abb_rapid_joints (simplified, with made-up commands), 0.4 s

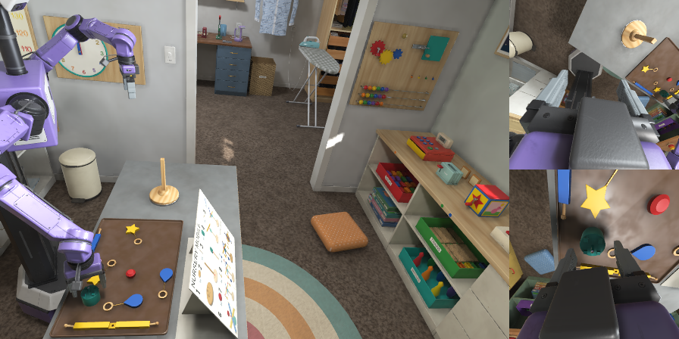R joints 67 116 69 84 -56 -60 -113, 144 -705 73, 0 1 -100, 100 -1 0, 72. L joints 131 7 76 81 97 109 -146, 419 -49 453, 0 0 -100, 0 -100 0, 94. Torso joints 817. Base. Camera 230 -1433 992, 45 70 -56, 88 -47 12
T_ROB_R: MoveAbsJ [66.7,115.7,69.4,84.4,-56.2,-60.3,-112.5], v10, fine, tool0;
T_ROB_R: g_MoveTo 71.6;
T_ROB_L: MoveAbsJ [130.8,6.9,75.9,81.1,96.6,109.2,-146.3], v10, fine, tool0;
T_ROB_L: g_MoveTo 94.0;
Set_torso [816.5];
Set_base [0.0,0.0,0.0];

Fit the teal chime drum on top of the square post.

T_ROB_R: MoveAbsJ [66.5,115.9,69.6,84.8,-56.6,-60.1,-112.1], v10, fine, tool0;
T_ROB_L: MoveAbsJ [130.7,7.0,75.8,81.1,96.6,109.2,-146.4], v10, fine, tool0;
